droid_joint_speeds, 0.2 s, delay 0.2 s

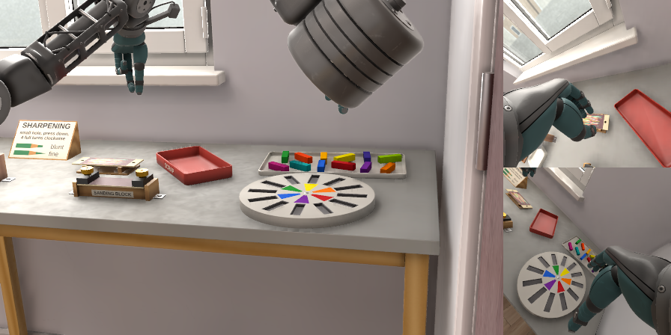R joints -48 31 32 144 49 -65 -9, 300 -353 217, 0 0 -100, 96 29 0, 96, tips 15 -12 123, 21 106 124, 4 106 125, -13 107 122. L joints 9 -1 -33 113 -31 -104 56, 471 96 206, -1 1 -100, -81 -58 0, 22, tips 15 -29 124, 24 -65 126, 6 -65 125, -10 -40 66. Torso joints 531. Base. Camera -756 -491 428, 92 26 -30, 26 -97 -4

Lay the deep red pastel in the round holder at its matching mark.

[0.00, 0.00, 0.00, 0.00, 0.00, 0.00, 0.00, 0.00, 0.000, 0.000, 0.000, 0.000, 0.000, 0.000, 0.000, 0.000, 0.000, 0.000, 0.000, 0.000, 0.00, 0.00, 0.00, 0.00, 0.00, 0.00, 0.00, 0.77, 0.000, 0.000, 0.000, 0.000, 0.000, 0.000, 0.000, 0.000, 0.000, 0.000, 0.000, 0.000, 0.000, 0.014, 0.000, -0.12]
